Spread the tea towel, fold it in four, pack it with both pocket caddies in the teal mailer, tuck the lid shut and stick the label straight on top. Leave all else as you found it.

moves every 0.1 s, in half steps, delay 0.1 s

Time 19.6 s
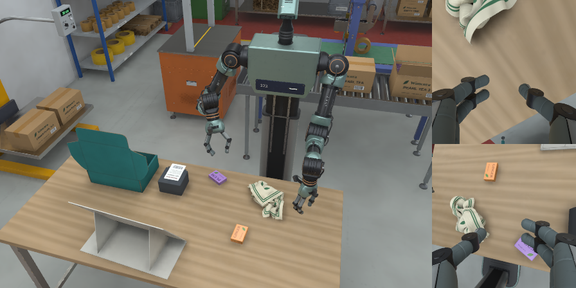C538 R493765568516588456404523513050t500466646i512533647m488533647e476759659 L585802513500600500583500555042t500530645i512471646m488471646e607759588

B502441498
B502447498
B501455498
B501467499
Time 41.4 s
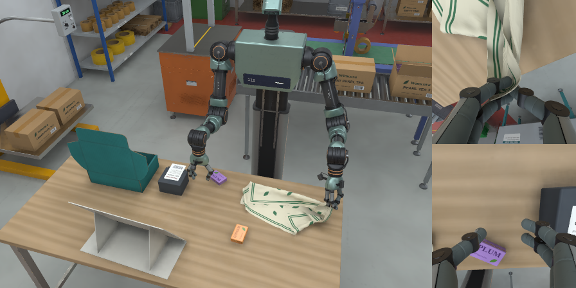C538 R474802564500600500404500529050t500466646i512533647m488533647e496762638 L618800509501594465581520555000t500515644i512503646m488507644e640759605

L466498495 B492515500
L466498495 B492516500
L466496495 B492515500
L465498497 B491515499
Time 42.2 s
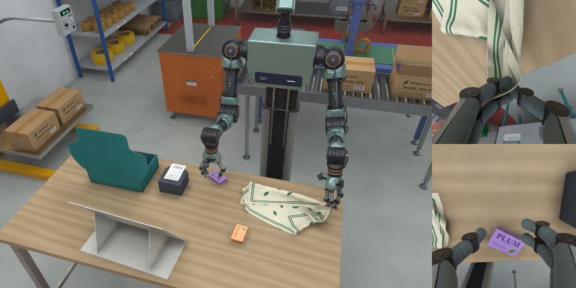C538 R490802568500600500404500529050t500466646i512533647m488533647e512762642 L617800509501594465581520555000t500515644i512503646m488507644e638761604

L466498495 B492515500
L470498496 B493514500
L470496496 B492514500
L470496496 B492514500
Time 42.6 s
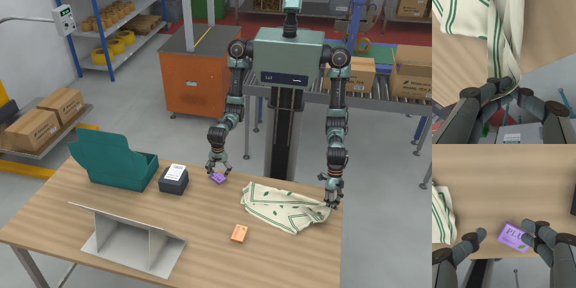C538 R496802569500600500404500529050t500466646i512533647m488533647e517762643 L617799509501594465581520555000t500515644i512503646m488507644e638761604

L472498497 B493513500
L472498497 B494513500
L472498495 B494512500
L474498495 B493512500
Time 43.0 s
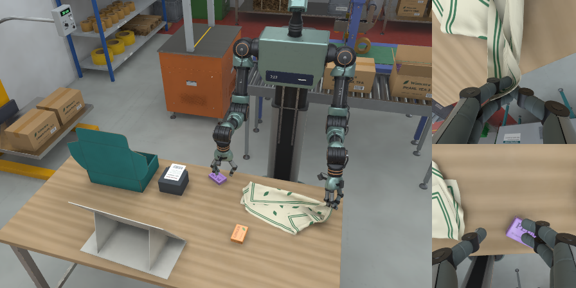C538 R503802570500600500404500529050t500466646i512533647m488533647e525762645 L617799509501594465581520555000t500515644i512503646m488507644e639760604

L477498499 B494511500
L477496499 B494510500
L478496497 B495510499
L478498497 B495509499
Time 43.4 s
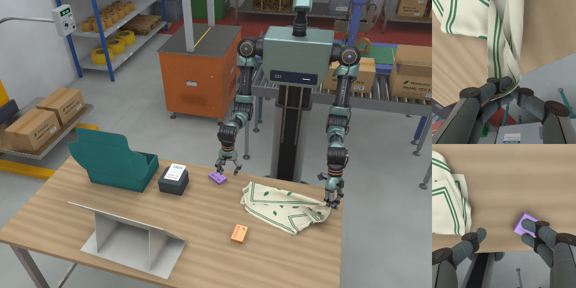C538 R508802572500600500404500529050t500466646i512533647m488533647e530762646 L617799509501594465581520555000t500515644i512503646m488507644e640759605

L482498498 B495509500
L484498499 B495508501
L485498501 B496507500
L487498500 B497506500
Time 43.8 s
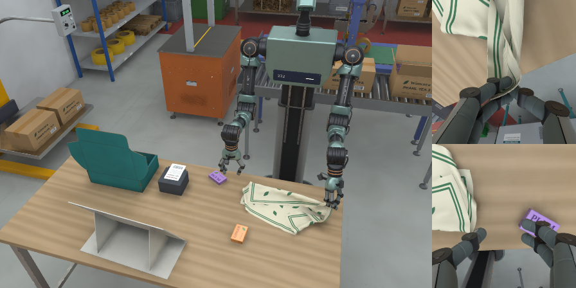C538 R511802572500600500404500529050t500466646i512533647m488533647e533762646 L617799509501594465581520555000t500515644i512503646m488507644e640758605

L488498498 B497506500
L490498499 B497505500
L491498501 B498504500
L493498502
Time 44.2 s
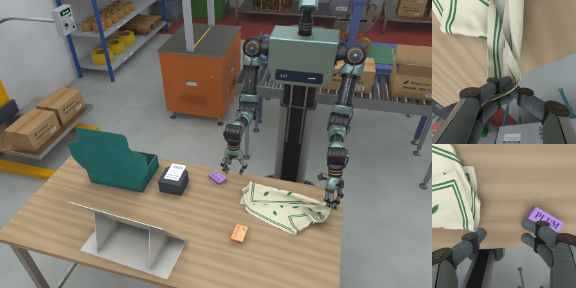C538 R514802573500600500404500529050t500466646i512533647m488533647e536762647 L617800509501594465581520555000t500515644i512503646m488507644e641757605

B499502500
L497498501
hold
hold
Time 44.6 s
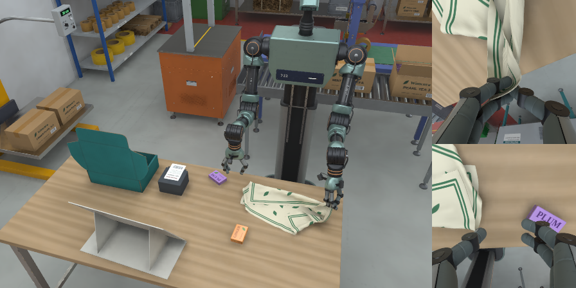C538 R515802573500600500404500529050t500466646i512533647m488533647e537762647 L617800509501594465581520555000t500515644i512503646m488507644e641757605

hold
R501498498500496500500t500501500i500499500m500499500
R507502485500478500500t500503499i500498499m500498499
R512504470500454500500t500513497i500490498m500490498
R517506455500432500500t500502500i500498500m500498500
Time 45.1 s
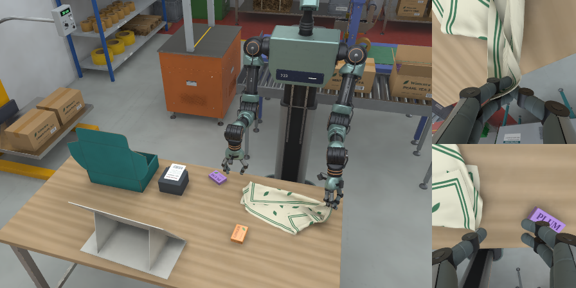C538 R515802572500600500403500523049t500467646i512532647m488532647e538762646 L617799509501594465581520555000t500515644i512503646m488507644e641757605

R520508441500416500500t500512498i500491499m500491499
R521510437500410500500t500497501i500501501m500501501
R523510438498408499500
R519508443498414499500
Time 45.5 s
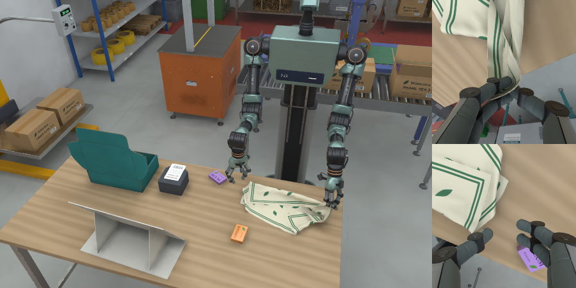C538 R519804560500600501406500466032t500476644i512525646m488525646e540757636 L617800509501594465581520555000t500515644i512503646m488507644e641757605

R517506449498422499500
R513504462498440499500
R511502474498458499500
R506500487499478502500
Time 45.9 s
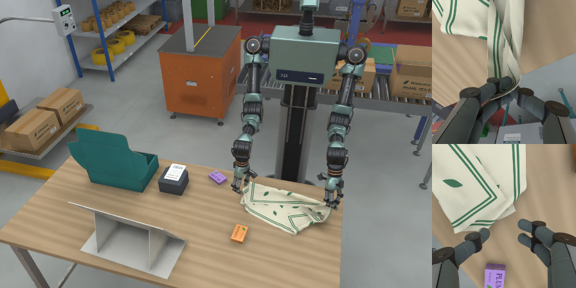C538 R522806549500600500439500421040t500471645i512528647m488528647e540751626 L617800509501594465581520555000t500515644i512503646m488507644e641757605

R503500499499492502500
hold
hold
hold
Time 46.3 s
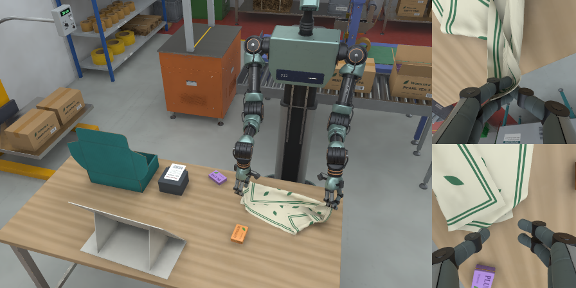C538 R523807547500600500448500415040t500471645i512528647m488528647e541750625 L617800509501594465581520555000t500515644i512503646m488507644e641757605

hold
hold
R501496503
hold
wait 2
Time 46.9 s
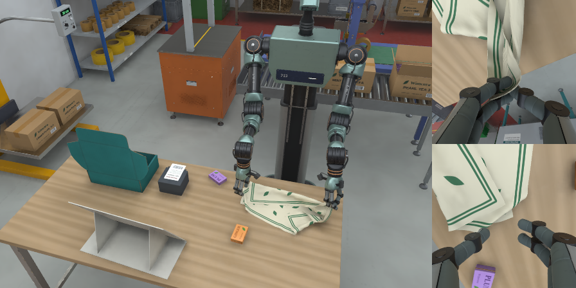C538 R523807547500600500447500415040t500471645i512528647m488528647e541750625 L617800509501594465581520555000t500515644i512503646m488507644e641757605

R499498502
R497498503 B500502500
R490498505 B500505500
R487498506 B500507500
R485496508 B500509500
R482496509 B500511500
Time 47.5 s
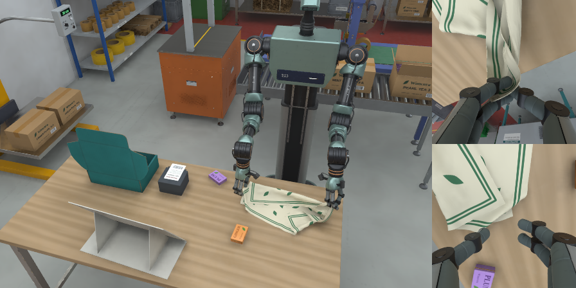C538 R523807547500600500447500415040t500471645i512528647m488528647e541750625 L619799509501594465581520555000t500515644i512503646m488507644e643757604

R478498509 B500512501
R475500511 B500514501
R473498510 B500515500
R471498511 B500515500
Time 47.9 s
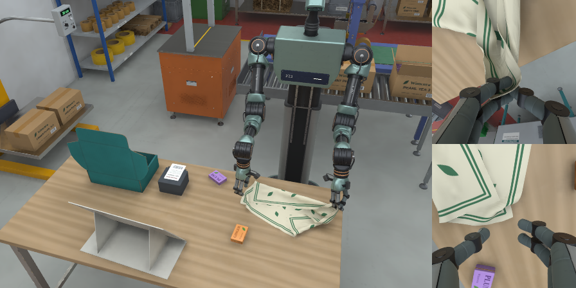C538 R523807547500600500448500415040t500471645i512528647m488528647e543750624 L624800507501594465581520555000t500515644i512503646m488507644e648757603

R471496511 B500515501
R468498513 B500516501
R471498511 B500515500
R475498511 B500514500
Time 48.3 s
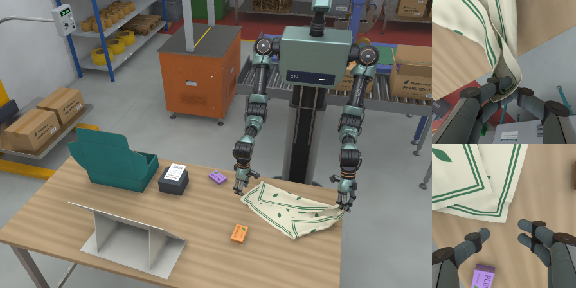C538 R523807547500600500448500415040t500471645i512528647m488528647e545751624 L631800505501594465581520555000t500515644i512503646m488507644e654757601

R473498510 B500514500
R478498509 B500512500
R480498508 B500510500
R482498509 B500509501
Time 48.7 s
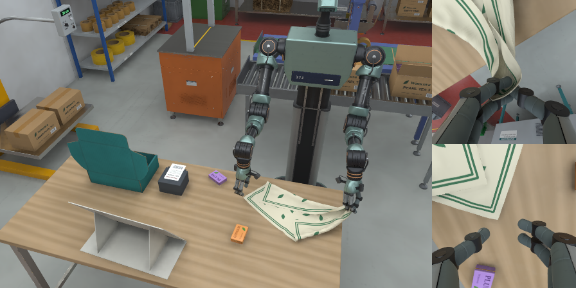C538 R523807547500600500448500415040t500471645i512528647m488528647e547751623 L636800504501594465581520555000t500515644i512503646m488507644e660757599

R487498506 B500507500
R492498504 B500505500
hold
hold
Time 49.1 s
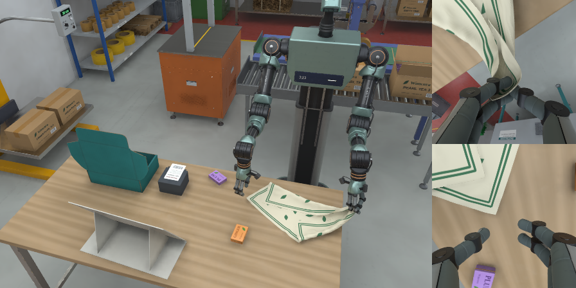C538 R524807546500600500448500415040t500471645i512528647m488528647e548751623 L640800503501594465581520555000t500515644i512503646m488507644e663757598

hold
hold
hold
hold
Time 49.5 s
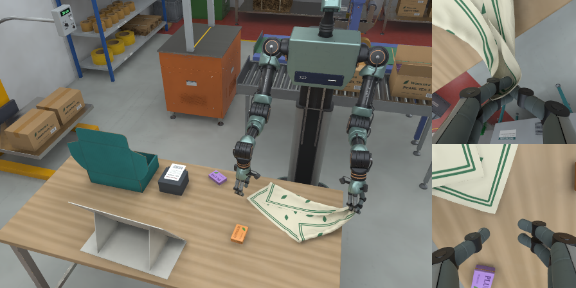C538 R523807547500600500448500415040t500471645i512528647m488528647e548751623 L639800503501594465581520555000t500515644i512503646m488507644e663757598

R508504503500518500500t500495500i500505500m500505500
R513512504500540500500
R518522508500558500500
R521526507500570500500
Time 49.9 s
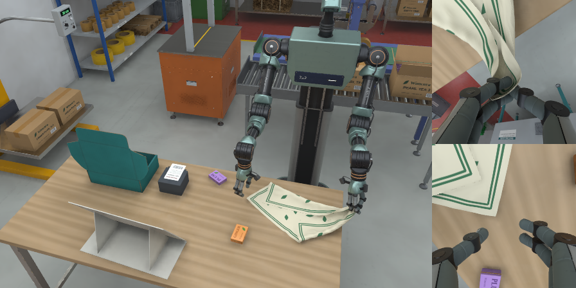C538 R525808547500600500436500423046t500468645i512531647m488531647e549751623 L640800503501594465581520555000t500515644i512503646m488507644e663757598

R523528508500578500500
R525528506500582500500
R523526508500578500500
R521524507498570499500
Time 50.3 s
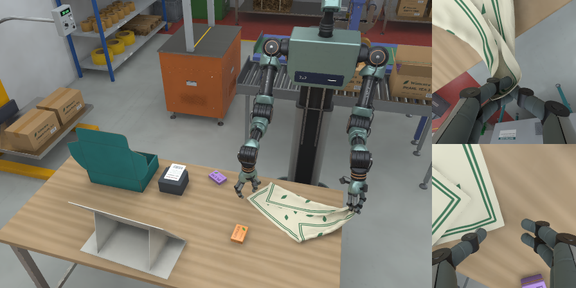C538 R529814548500600501405500469049t500466645i512533647m488533647e552753624 L639800503501594465581520555000t500515644i512503646m488507644e663757598

R517522506498556499500
R511520504500542500500
R505522504500522500500
R503526503
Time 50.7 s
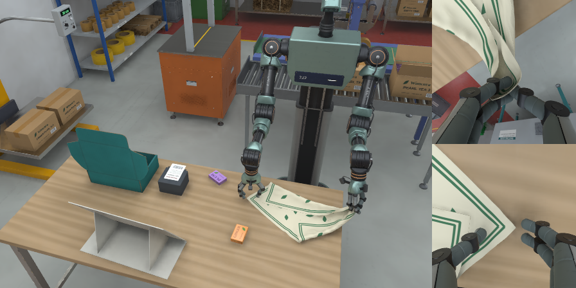C538 R533820549500600500401500513049t500466645i512533647m488533647e555754625 L640800503501594465581520555000t500515644i512503646m488507644e663757598

R501528503
R501524503
R501520503500500500500
R501520503t500500501m500501501
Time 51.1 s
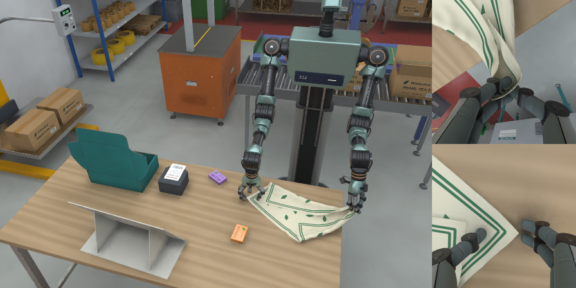C538 R533824549500600499401500514049t500466645i512532646m488532646e555753624 L640799503501594465581520555000t500515644i512503646m488507644e663757598

Rt500499501i500501501
Rm500501501
Ri500501501
Rt500499502
